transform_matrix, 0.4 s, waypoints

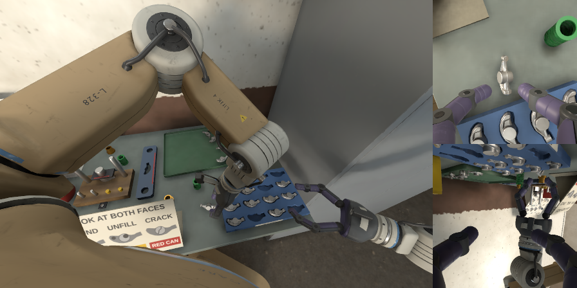R 340 -91 948, 9 98 -17, -100 9 0, 60, tips 0 -39 146, 0 38 147. L 268 122 864, -10 30 -95, 95 31 0, 30, tips 0 23 146, 0 -23 147. Base. Head 25 47. Camera 95 31 1347, 62 29 -73, 42 -91 0
right matrix: -0.010 -0.996 0.086 0.340 -0.171 0.087 0.981 -0.091 -0.985 -0.005 -0.172 0.948; gripper: 0.060; thumb: 0.000 -0.039 0.146; index: 0.000 0.038 0.147
left matrix: -0.294 0.951 -0.097 0.268 0.903 0.310 0.298 0.122 0.313 0.000 -0.950 0.864; gripper: 0.030; thumb: 0.000 0.023 0.146; index: 0.000 -0.023 0.147
base: 0.000 0.000 0.000
head: 0.431 0.820

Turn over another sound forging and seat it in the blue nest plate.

right matrix: -0.018 -0.996 0.085 0.340 -0.176 0.087 0.981 -0.092 -0.984 0.002 -0.177 0.948
left matrix: -0.283 0.955 -0.093 0.266 0.906 0.298 0.299 0.130 0.314 0.000 -0.950 0.840; thumb: 0.000 0.023 0.147; index: 0.000 -0.022 0.147
base: 0.000 0.000 -0.001
head: 0.428 0.819
